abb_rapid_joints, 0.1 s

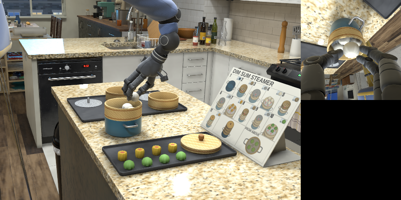R joints 103 43 -126 89 -70 41 -85, 702 -317 182, -44 30 -84, -75 -64 17, 38, tips 0 -32 176, 15 32 178, -15 27 178. Torso joints 918. Base. Camera 501 -1705 583, 18 94 -29, 98 -18 3
MoveAbsJ [103.1,42.9,-125.9,89.5,-70.5,41.2,-85.1], vmax, fine, tool0;
g_MoveTo 38.4;
Set_thumb [0.0,-31.6,176.4];
Set_index [15.2,31.8,178.5];
Set_middle [-15.2,26.9,177.8];
Set_torso [917.5];
Set_base [0.0,0.0,0.0];

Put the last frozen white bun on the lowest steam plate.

MoveAbsJ [102.3,41.1,-125.5,92.1,-71.2,44.8,-89.4], vmax, fine, tool0;
g_MoveTo 23.8;
Set_thumb [0.0,-28.4,175.6];
Set_index [15.2,27.7,177.5];
Set_middle [-15.2,26.8,177.8];
